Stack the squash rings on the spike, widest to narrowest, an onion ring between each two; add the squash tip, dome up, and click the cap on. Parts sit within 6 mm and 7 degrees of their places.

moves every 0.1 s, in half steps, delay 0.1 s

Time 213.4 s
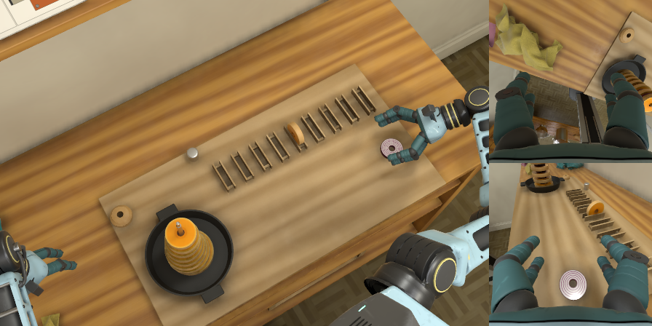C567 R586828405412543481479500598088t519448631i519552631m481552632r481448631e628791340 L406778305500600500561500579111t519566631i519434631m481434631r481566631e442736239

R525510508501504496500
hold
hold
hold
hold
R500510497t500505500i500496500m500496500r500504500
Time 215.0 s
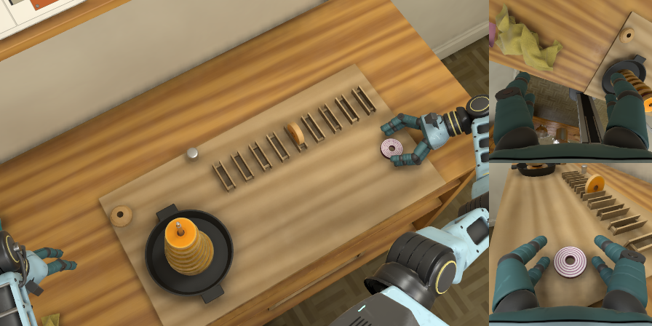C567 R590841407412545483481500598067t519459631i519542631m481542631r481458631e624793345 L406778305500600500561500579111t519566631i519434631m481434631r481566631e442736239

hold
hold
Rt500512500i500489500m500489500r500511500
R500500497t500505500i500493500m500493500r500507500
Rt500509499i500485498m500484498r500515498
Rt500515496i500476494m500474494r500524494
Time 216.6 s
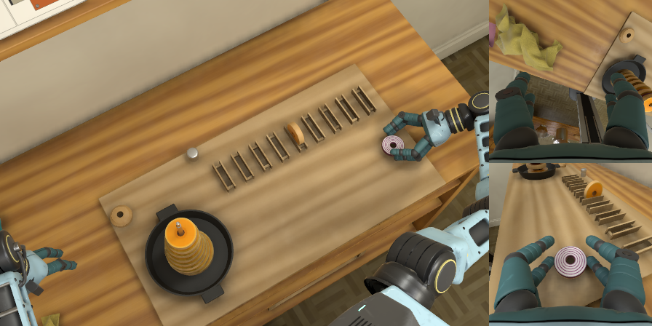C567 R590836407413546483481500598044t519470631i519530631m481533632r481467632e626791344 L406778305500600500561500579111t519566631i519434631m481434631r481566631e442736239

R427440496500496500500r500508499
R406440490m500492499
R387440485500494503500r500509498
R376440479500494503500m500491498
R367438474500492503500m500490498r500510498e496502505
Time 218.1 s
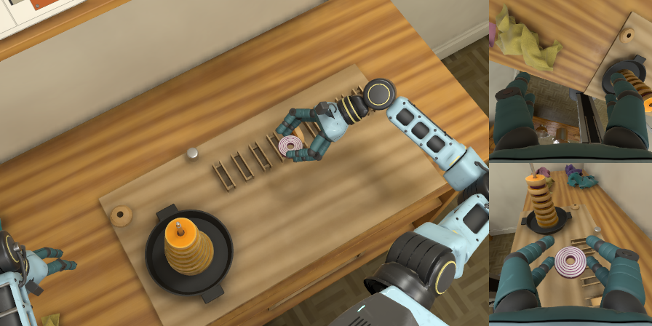C567 R522801389417546469465500594044t519470631i519530631m481532631r481468631e623787352 L406778305500600500561500579111t519566631i519434631m481434631r481566631e442736239

R385432423500488503500e466432568
R389432418500490503500r500515497e463416568
R394434418499490502500m500485497e454400569
R407440424500492500500e449430556
R422446431500494500500r500516497e441482542
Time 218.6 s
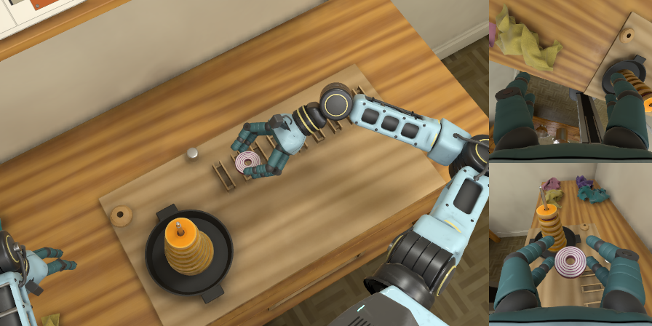C567 R499789373420545461457501590044t519470631i519530631m481532631r481468631e616773365 L406778305500600500561500579111t519566631i519434631m481434631r481566631e442736239

R427448432502494501500
R420446421502494501500m500484497
R411442411502492501500r500517497
R407444402502492501500
R410450399502492501500m500483496
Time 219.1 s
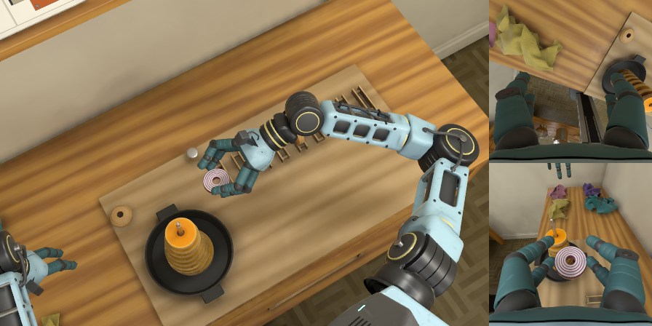C567 R484779359422546458453501588044t519470631i519530631m481532631r481468631e602775372 L406778305500600500561500579111t519566631i519434631m481434631r481566631e442736239

R418462401r500518496
R430474409502496501500
R447492423500496503500m500482496
R463506442
R479510463r500519496
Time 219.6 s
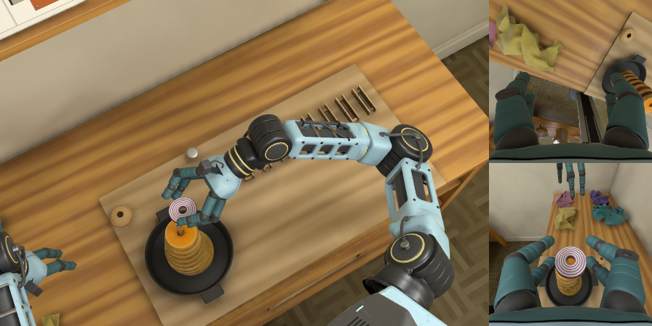C567 R469773341424546455449500586044t519470631i519530631m481532631r481468631e581781375 L406778305500600500561500579111t519566631i519434631m481434631r481566631e442736239

Rm500481496
R497502492
hold
Rm500480496r500520495
hold
R501500498
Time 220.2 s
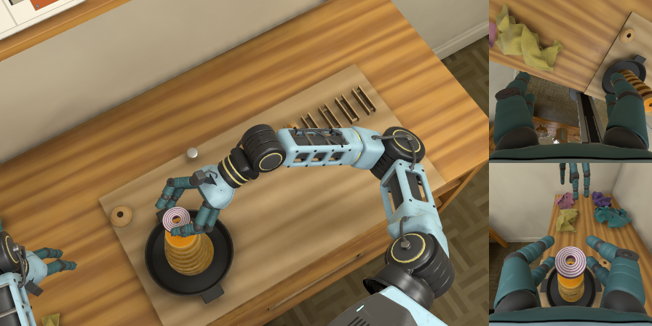C567 R467775338423545454449500586044t519470631i519530631m481532631r481468631e578783374 L406778305500600500561500579111t519566631i519434631m481434631r481566631e442736239

R501506498r500521495
R503512497501498498500m500479495
R503522497
R503530497
R503540500500500500500r500522495
R503548500
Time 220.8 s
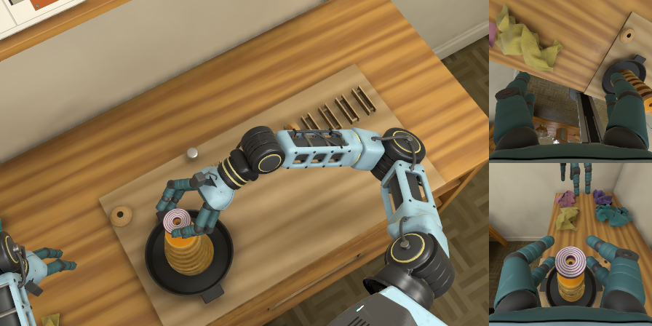C567 R467778338424546454448500585044t519470631i519530631m481532631r481468631e578783374 L406778305500600500561500579111t519566631i519434631m481434631r481566631e442736239

R503558500m500478494
R501560498r500522494
R501556498
R501548498m500477494
R503534497r500523494
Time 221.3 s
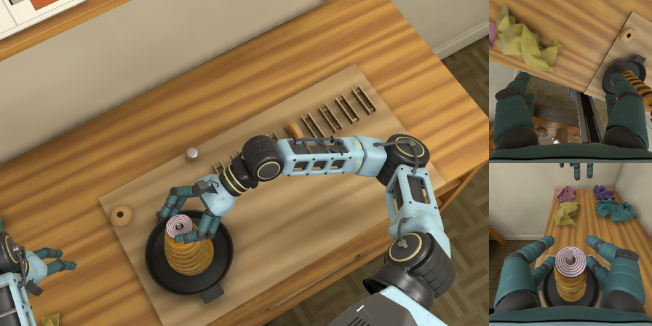C567 R467788338424545454448500586044t519470631i519530631m481532631r481469631e582787372 L406778305500600500561500579111t519566631i519434631m481434631r481566631e442736239

R503522497
hold
Rm500476494
hold
hold
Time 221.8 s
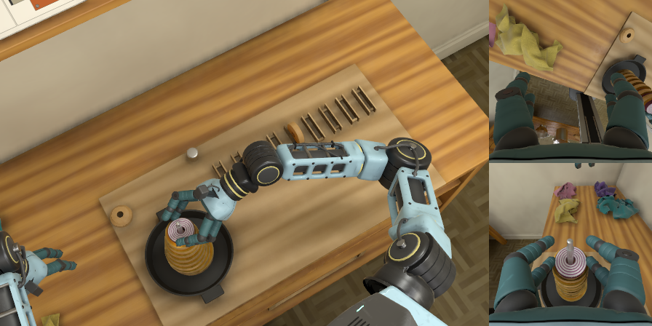C567 R467793338424546454448500586044t519470631i519530631m481531631r481469631e583788371 L406778305500600500561500579111t519566631i519434631m481434631r481566631e442736239

R501500498t500493500i500508500m500483496r500516496
Rt500484500i500516500m500493498r500506498
Rm500496499r500504499
Rt500491500m500499499r500501499
R501498498m500501500r500499500
R503498500i500502500m500503500r500497500
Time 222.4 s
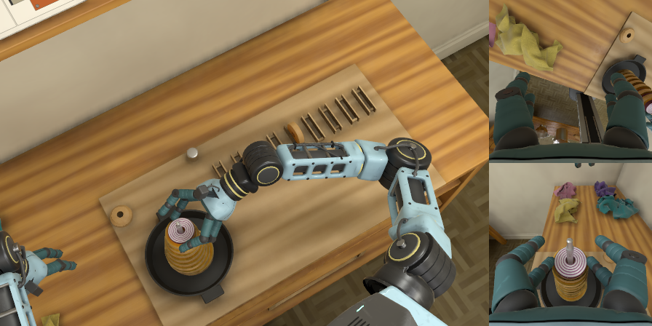C567 R467793338424546454448500586073t519455631i519544631m481533631r481467631e583788371 L406778305500600500561500579111t519566631i519434631m481434631r481566631e442736239

R509496502m500505500r500495500
R518494507m500507500r500494500
R532490514m500509500r500491500
R546486523m500508500r500492500
R562480535m500506500r500494500
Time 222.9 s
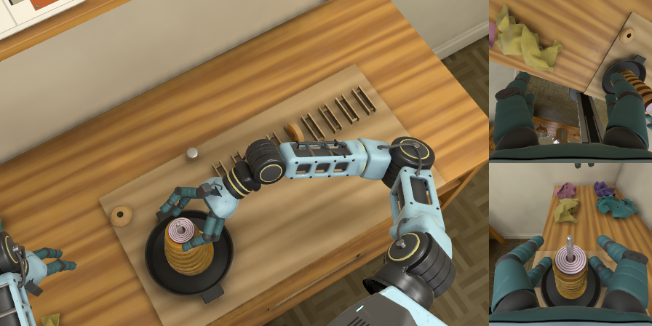C567 R469793339424546454448500586076t519454631i519546631m481540631r481460631e585787371 L406778305500600500561500579111t519566631i519434631m481434631r481566631e442736239

R574476545501500498500
R576480565505500494500
R572490588509498487500e556442506
R564504610514498478500
R559516624519500469500
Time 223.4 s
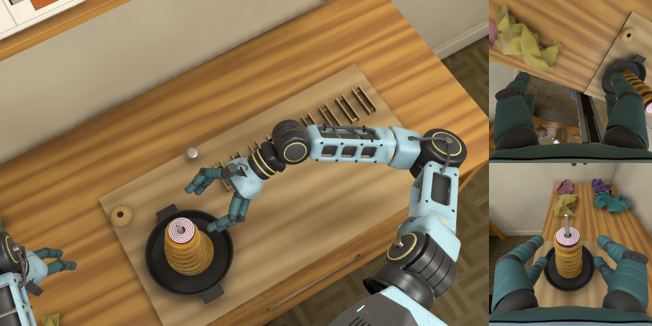C567 R482789350425548455449500586076t519454631i519546631m481545631r481455631e599779372 L406778305500600500561500579111t519566631i519434631m481434631r481566631e442736239

R554526631521500463500
R553534632524500457500
R554544631526500454500
R557552627527500452500
R562558621529502451500
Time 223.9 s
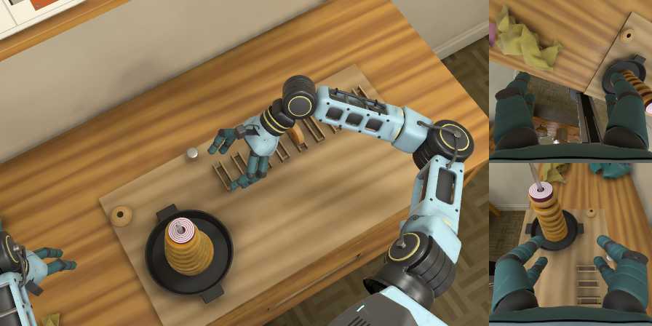C567 R493795376439570463448500585076t519454631i519546631m481546631r481455631e598774374 L406778305500600500561500579111t519566631i519434631m481434631r481566631e442736239

R564564616529502451500
R572568606529502451500
R577572597529500451500
R580572584530500452500
R582572573530500452500
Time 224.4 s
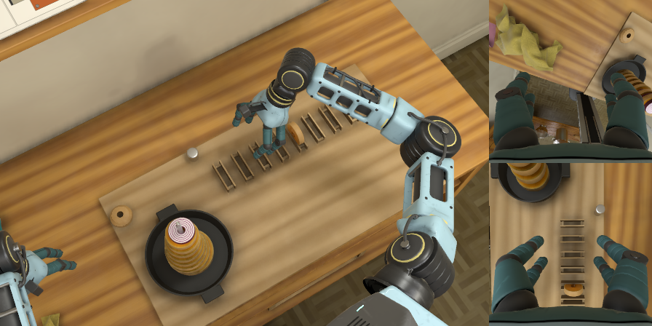C567 R506808399464591478448500586076t519454631i519546631m481546631r481455631e593773376 L406778305500600500561500579111t519566631i519434631m481434631r481566631e442736239

R581566559529502454500
R577560545526502457500
R569552530523502464500
R558542518518500470500
R540526508513500479500
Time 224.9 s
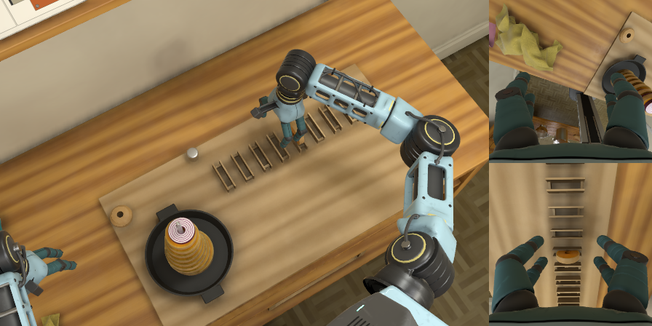C567 R521822411491599495449500586076t519454631i519546631m481546631r481455631e593773376 L406778305500600500561500579111t519566631i519434631m481434631r481566631e442736239

hold
hold
hold
hold
hold
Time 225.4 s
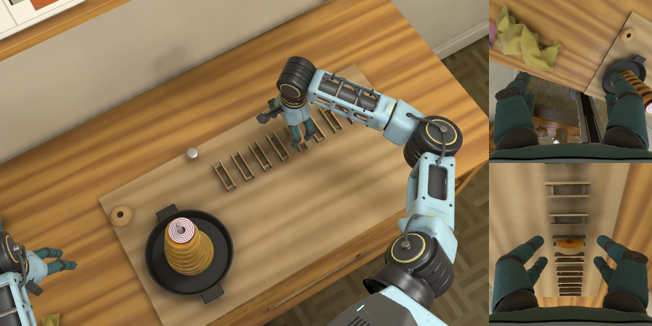C567 R527825413500600500449500586076t519454631i519546631m481546631r481455631e594773375 L406778305500600500561500579111t519566631i519434631m481434631r481566631e442736239

R503510497t500501500i500499500m500499500
R503524497
R503542497
R501552496
R500554497
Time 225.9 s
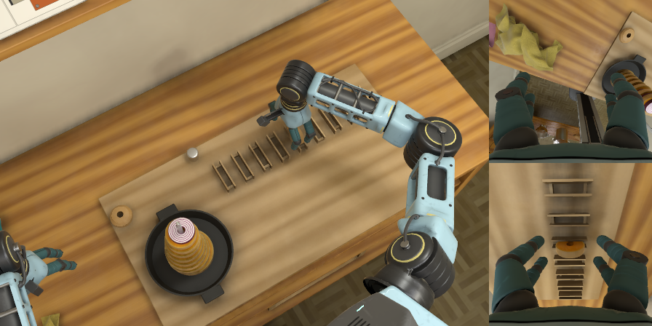C567 R527829413500600500448500586074t519455631i519545631m481545631r481455631e594774375 L406778305500600500561500579111t519566631i519434631m481434631r481566631e442736239

R501552496
R500540497
R501528496
hold
R503506497
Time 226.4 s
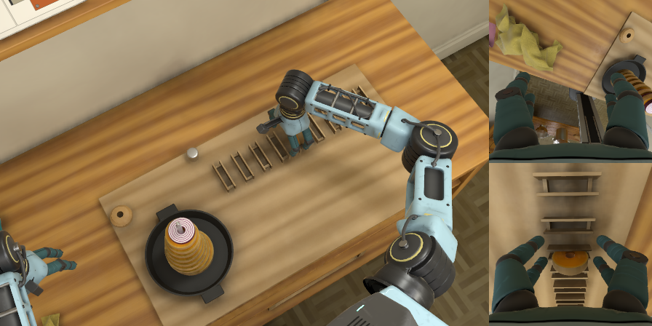C567 R527838412500600500448500586074t519455631i519545631m481545631r481455631e593777375 L406778305500600500561500579111t519566631i519434631m481434631r481566631e442736239

R501502498
hold
hold
R500498497
hold
hold
R500496497
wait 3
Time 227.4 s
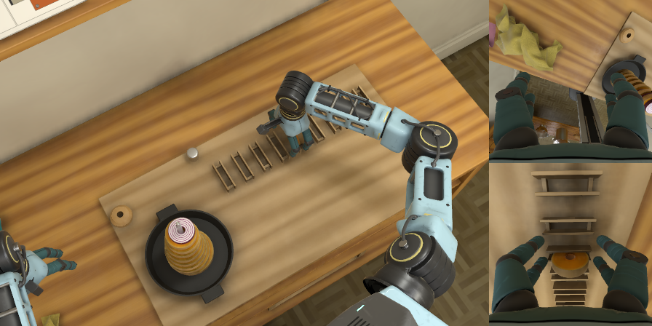C567 R527839413500600500449500586074t519455631i519545631m481545631r481455631e593777374 L406778305500600500561500579111t519566631i519434631m481434631r481566631e442736239

R500496497t500506500i500493500m500494500r500506500
Rt500512500i500487500m500488500r500512500
Rt500512500m500488500r500512500
R501498496t500503500i500495500m500495500r500505500
Rt500506499i500489499m500489499r500512499
Rt500510498i500482497m500481497r500520497
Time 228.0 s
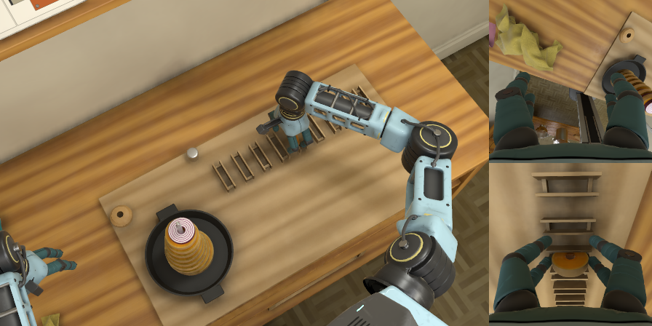C567 R527838412500600500449500586052t519466631i519534631m481536631r481463631e593777374 L406778305500600500561500579111t519566631i519434631m481434631r481566631e442736239

Rt500514497i500479495m500476495r500524495
Rt500498501i500505501m500497500r500504500
hold
R501494498r500504500
R501484498m500495500r500505500
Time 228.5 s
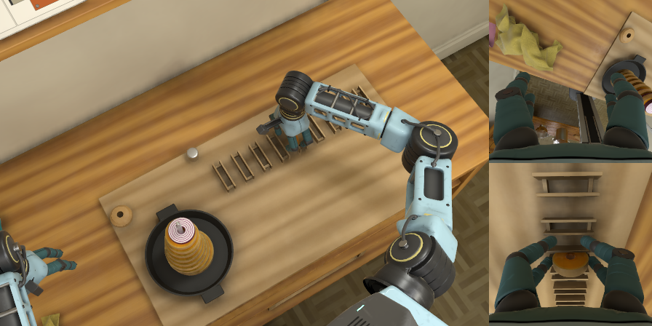C567 R527838412500600500449500586038t519471631i519525630m481535631r481464631e593777374 L406778305500600500561500579111t519566631i519434631m481434631r481566631e442736239

R501472498m500494499r500506499
R500456497r500507499
R498440496499500502500m500493499r500508499
R487428494495498509500r500508499e496478507
R474420491490498515500m500492499r500509499
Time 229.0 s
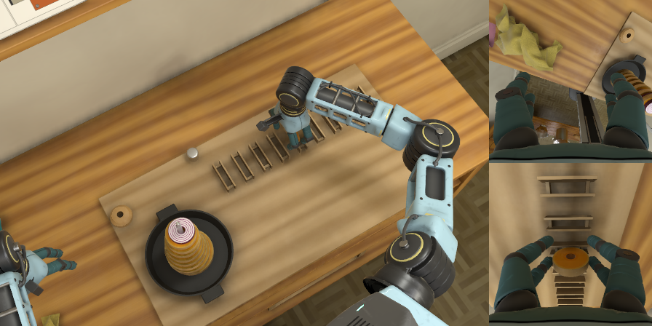C567 R526833412500600500449500586048t519468631i519532631m481536631r481465631e594775375 L406778305500600500561500579111t519566631i519434631m481434631r481566631e442736239

R458414485482498524500m500491499
R444410479477496530500r500510499
R431406470473496538500m500490499
R423404461471494541500m500489499r500511499
R417404450469496542500
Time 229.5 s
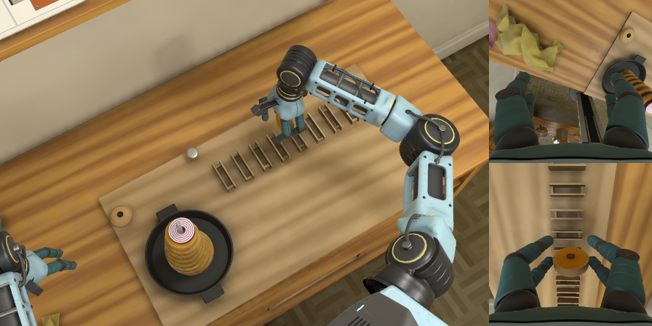C567 R518817409485598489447501585048t519468631i519532631m481535631r481465631e592772376 L406778305500600500561500579111t519566631i519434631m481434631r481566631e442736239

R414404440468494544500m500488498r500512499
R412406430468496544500
R412410422469496545500m500487498r500512498
R414414413469496545500m500487498r500513498
R416418407469494545500m500486498
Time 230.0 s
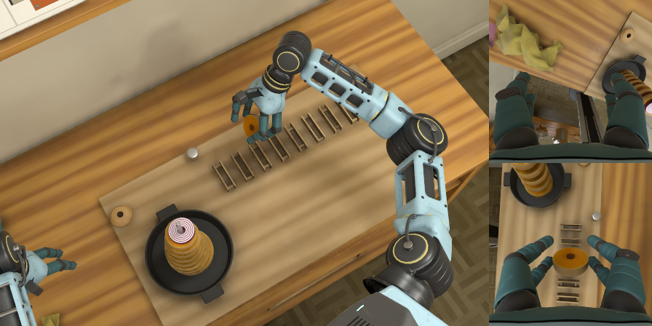C567 R500798398459586469444503583048t519468631i519532631m481535631r481465632e586773377 L406778305500600500561500579111t519566631i519434631m481434631r481566631e442736239

R421422398467494545500r500514498e480522496
R423426393467494545500
R429432386467496545500m500485497r500515497
R433438382467496545500
R438444379467496545500m500484497r500516497
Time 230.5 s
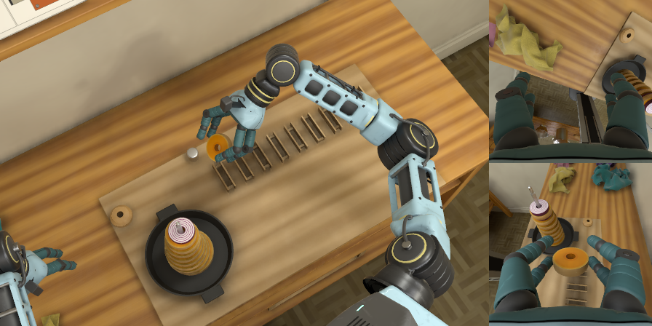C567 R484783378439562451440503580048t519468631i519532631m481535631r481465632e583778376 L406778305500600500561500579111t519566631i519434631m481434631r481566631e442736239

R443452375467494545500
R451464379467494545500m500483497r500517497
R458474383467496545500
R468486393468496544500r500517496
R477496404471496541500m500482497r500518496
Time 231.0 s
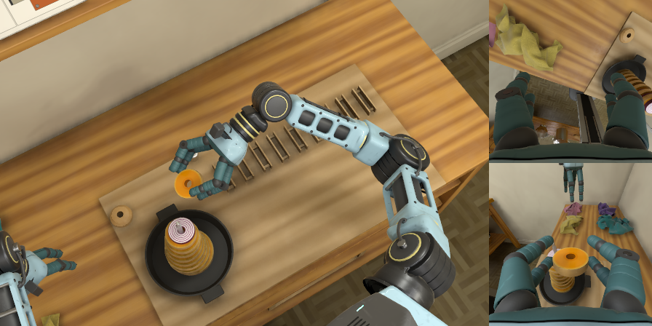C567 R473773355427530439436502577048t519468631i519532631m481534631r481465631e581788371 L406778305500600500561500579111t519566631i519434631m481434631r481566631e442736239

R485510422474496536500
R493520441478498529500r500518496e502558454
R497520463486498520500m500481497r500519496
Rm500480496
hold
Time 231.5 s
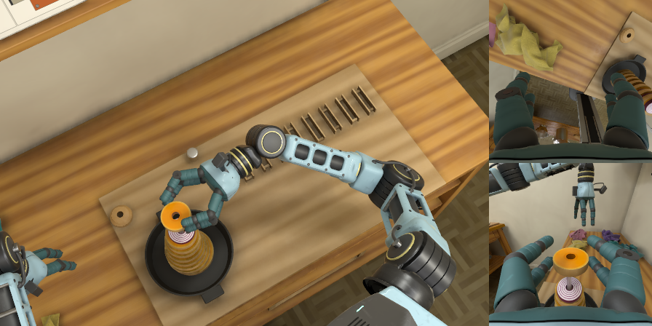C567 R469774341424502434434500576048t519468631i519532631m481535631r481466631e581801363 L406778305500600500561500579111t519566631i519434631m481434631r481566631e442736239

Rr500520496
Rm500479496
hold
Rm500478496
Rm500478495r500521495
hold
R504500498m500477495r500522495
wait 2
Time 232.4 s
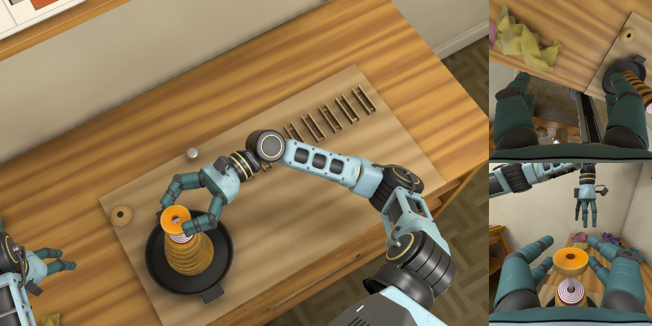C567 R469775340425500434434500575048t519468631i519532631m481534631r481466631e581802362 L406778305500600500561500579111t519566631i519434631m481434631r481566631e442736239

Rr500523495
Rm500476495
hold
Rm500475494r500524494
R501502498
R503508500
R503516500500500497500r500525494
R504524498m500474494
R504532498
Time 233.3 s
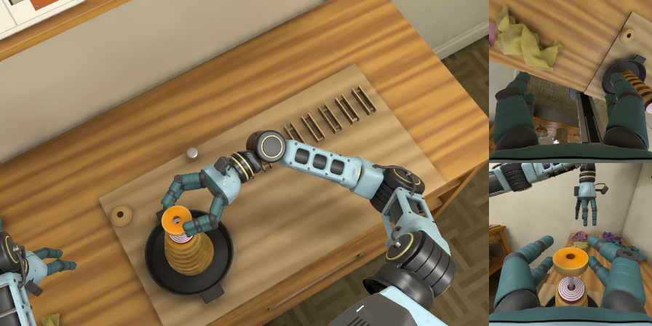C567 R469776340425500434434500575048t519468631i519532631m481534631r481466631e581802361 L406778305500600500561500579111t519566631i519434631m481434631r481566631e442736239

R504542498500500500500r500526494
R501554498m500474493
R501562498
R501558498m500473493r500527493
R503544497
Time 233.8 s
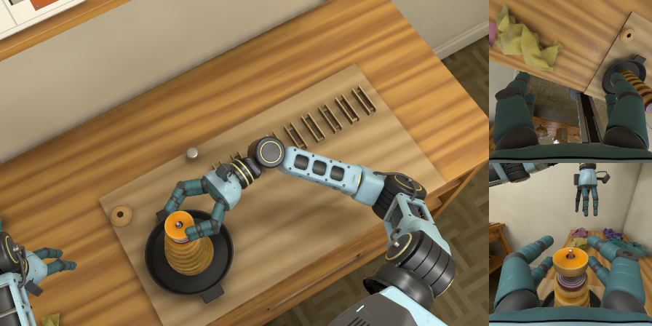C567 R470786340425500434434501575048t519468631i519532631m481534631r481466631e583805358 L406778305500600500561500579111t519566631i519434631m481434631r481566631e442736239

R501528498
Rr500528493
R501506498m500472492
hold
hold
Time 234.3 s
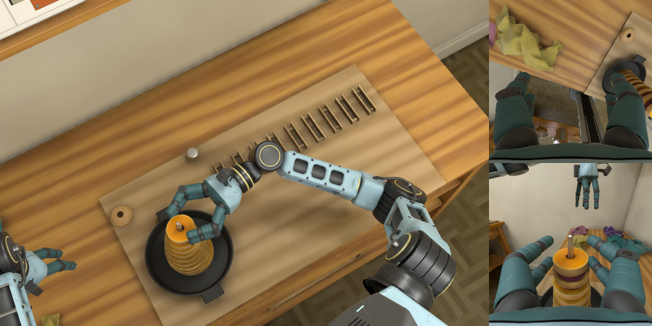C567 R470791340425500434434501575048t519468631i519532631m481534631r481466631e583807356 L406778305500600500561500579111t519566631i519434631m481434631r481566631e442736239

Rr500529492
Rm500471492
Rt500488500i500512500m500483496r500518497
Rt500483500i500517500m500490499r500511499
Rm500493500r500508500
Rm500495500r500505500
Rm500498500r500503500
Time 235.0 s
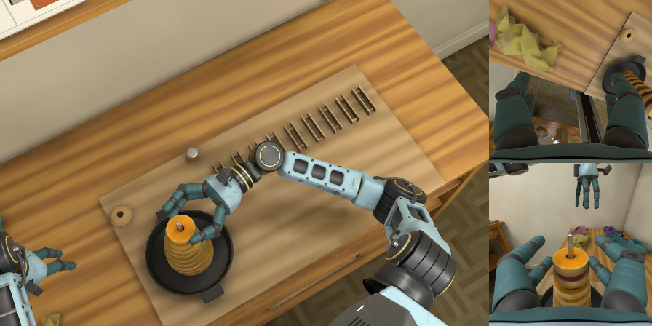C567 R470791340425501434434501575076t519454632i519545632m481535631r481465632e583807356 L406778305500600500561500579111t519566631i519434631m481434631r481566631e442736239

Rm500499500r500501500
Rm500502500r500498500
Rm500504500r500496500
R506498500m500507500r500494500
R512496505m500509500r500491500
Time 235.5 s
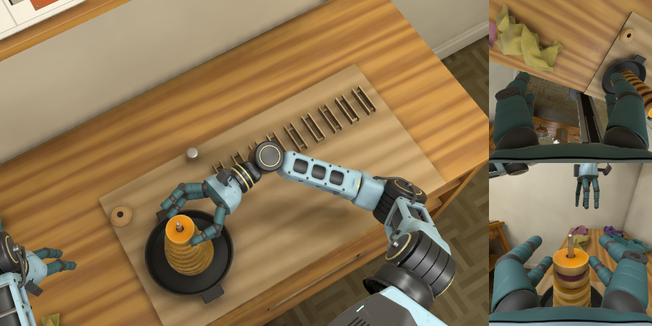C567 R470791340425501434434501575081t519451631i519548631m481537632r481463632e583807356 L406778305500600500561500579111t519566631i519434631m481434631r481566631e442736239

R522492514m500509500r500491500
R535488527m500507499r500492499
R548482539
R562476550
R560478556501502498500
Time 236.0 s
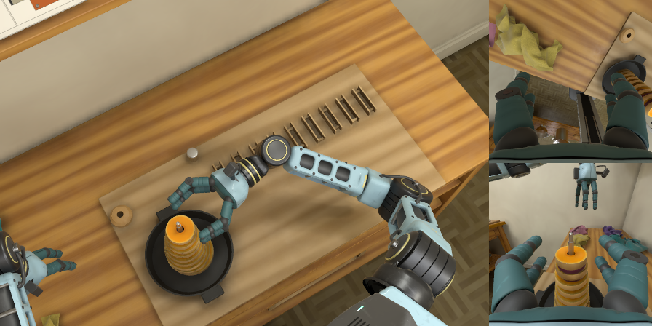C567 R474790344425501434434501575081t519451631i519549631m481548631r481452631e587806357 L406778305500600500561500579111t519566631i519434631m481434631r481566631e442736239

R543486560504504495500
R516502561505508491500
R489518559506512487500
R463534555508516481500
R443548551511520478500
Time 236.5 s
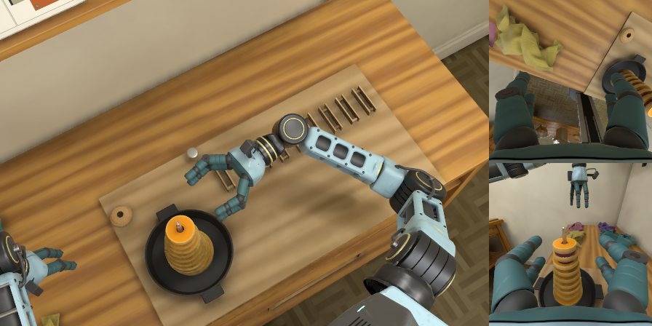C567 R481788356422505437437501578081t519451631i519549631m481549631r481451631e592802360 L406778305500600500561500579111t519566631i519434631m481434631r481566631e442736239

R424558546514524475500
R408566537515526470500
R396574527516528469500
R386578516517530467500
R381582506517530467500
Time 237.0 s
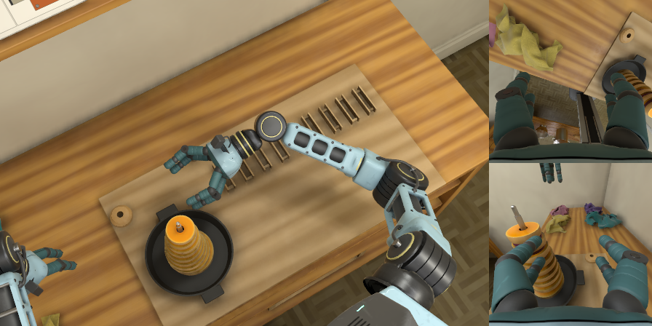C567 R466800365417523449449505586081t519451631i519549631m481549631r481451631e581800363 L406778305500600500561500579111t519566631i519434631m481434631r481566631e442736239

R379582497517530467500
R378580488519530469500
R382578484518528470500e390480487
R389572479518526473500
R399566477515524476500
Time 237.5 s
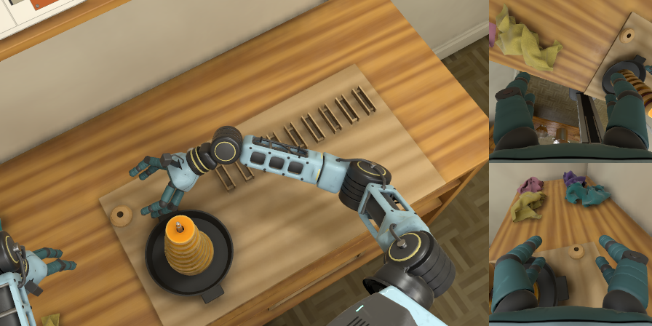C567 R442817365417545468467505594082t519451631i519549631m481549631r481451631e562798363 L406778305500600500561500579111t519566631i519434631m481434631r481566631e442736238

R413556476513520479500
R429546479511518483500
R449534483509512487500
hold
R488508492504504495500
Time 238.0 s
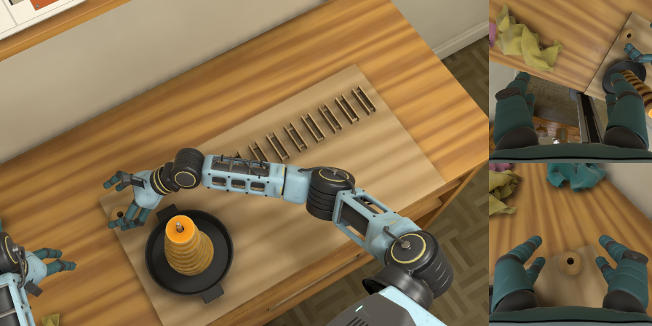C567 R425829362421559482479501598082t519451631i519549631m481549631r481451631e544794357 L405778305500600500561500579111t519566631i519434631m481434631r481566631e442736238

hold
hold
R501498498
hold
R501502498t500504500i500496500m500494500r500505500
R503512500
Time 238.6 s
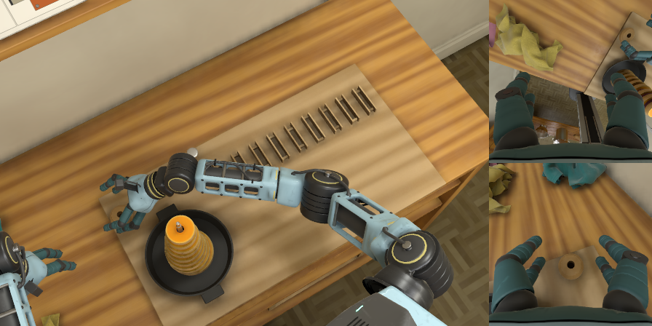C567 R423830361422561485481500598082t519451631i519549631m481549631r481451631e542794356 L406778305500600500561500579111t519566631i519434631m481434631r481566631e442736238

R504526498t500504500i500496500r500505500
R504540498t500501500m500497500r500503500
R504548498t500507500i500489500m500489500r500511500
R504548498t500502500i500496500m500495500r500505500
R503536500t500508500i500488500m500489500r500512500
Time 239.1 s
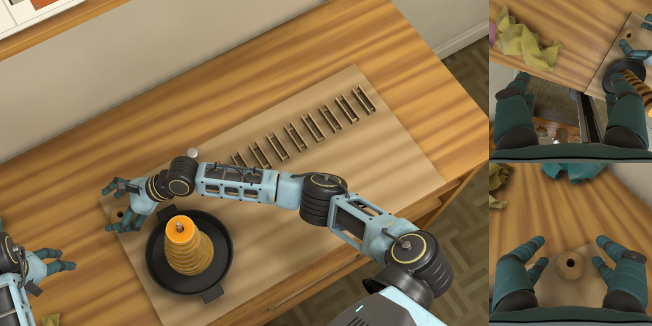C567 R423836361422560484480500598071t519456631i519543631m481542631r481457631e542795354 L406778305500600500561500579111t519566631i519434631m481434631r481566631e442736238

R503524500t500498500i500504500m500505500r500496500
hold
R503506500
hold
hold
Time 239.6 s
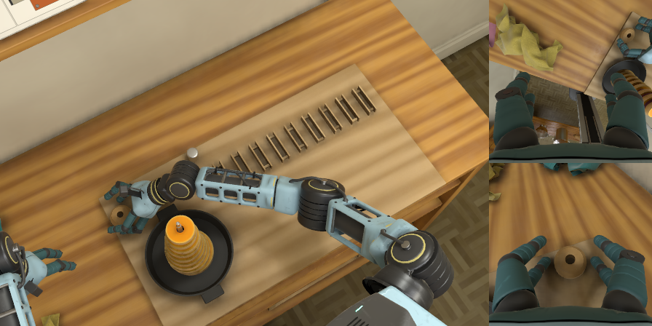C567 R423841362422560485481500598069t519458631i519542631m481541631r481459631e541796353 L406778305500600500561500579111t519566631i519434631m481434631r481566631e442736238

hold
Rm500501500
hold
R504498498
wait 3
Rt500511500i500489500m500488500r500512500
hold
Rt500511500i500489500m500489500r500511500
R503500500t500503499i500495499m500495499
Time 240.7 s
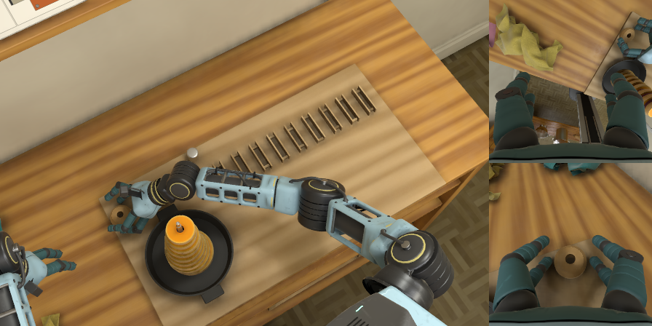C567 R423841362422560485481500598056t519465632i519537632m481536631r481464631e541796353 L406778305500600500561500579111t519566631i519434631m481434631r481566631e442736238

Rt500508498i500487498m500487498r500513498
Rt500512497i500481495m500479495r500521495
Ri500482496r500521495
R503498500t500496501i500506501m500500501r500502500
hold
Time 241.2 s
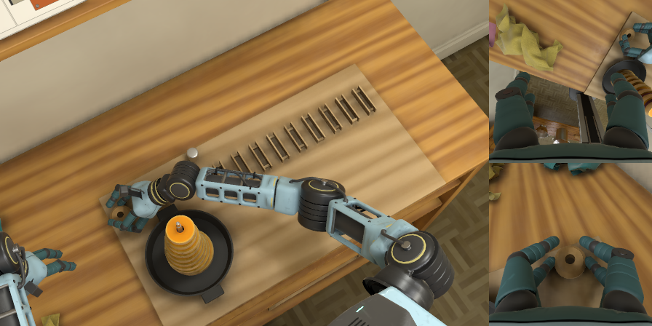C567 R423841362422560485481500598023t519479629i519518628m481529631r481469631e541796352 L406778305500600500561500579111t519566631i519434631m481434631r481566631e442736238

Rt500492502
hold
Rm500499500
R503494500r500503499
R503486500r500504499
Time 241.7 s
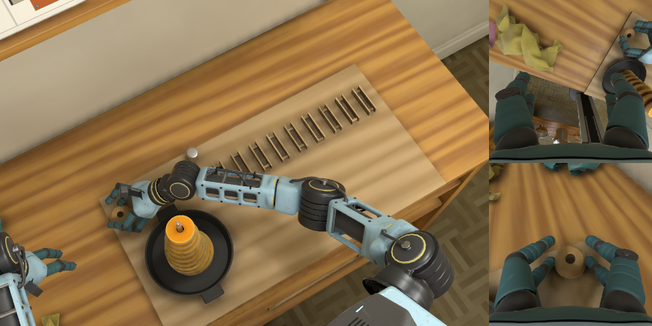C567 R423841362422560485481500598043t519470631i519529631m481531632r481468631e541796353 L406778305500600500561500579111t519566631i519434631m481434631r481566631e442736238

R501472498m500498499
R503454497r500504500
R508430494m500497499
R516406490499496502500r500504500e520480533
R526386485499494502500m500496499e527474542
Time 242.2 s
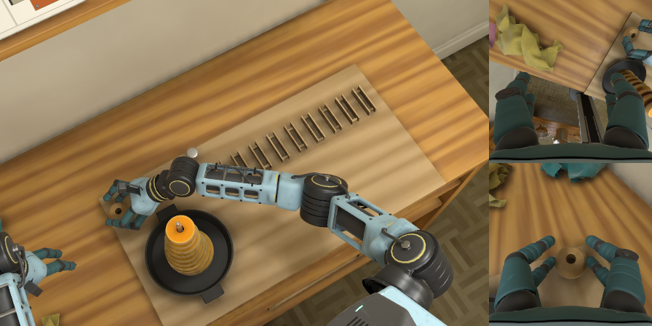C567 R424834361422560485481500598043t519470631i519530631m481532631r481469631e542795355 L406778305500600500561500579111t519566631i519434631m481434631r481566631e442736238

R537372479500490500500
R545364472500486500500m500495499r500504499
R552358470500482500500
R558360466500480500500m500495500
R562362464500478500500r500505499
